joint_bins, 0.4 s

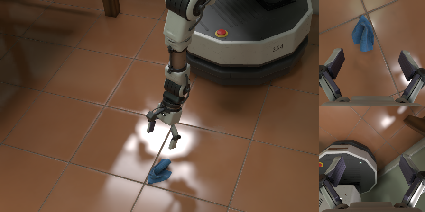R joints 170 0 113 0 -57 0, 447 -248 596, 0 0 -100, 0 -100 0, 96. L joints 102 23 99 6 25 -9, 555 421 127, 42 15 -89, 35 -94 1, 96. Torso joints 83. Camera 880 1447 1403, -22 -66 -72, -91 40 -9

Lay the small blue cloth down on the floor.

128 128 128 128 128 128 255 129 128 130 129 129 127 255 128
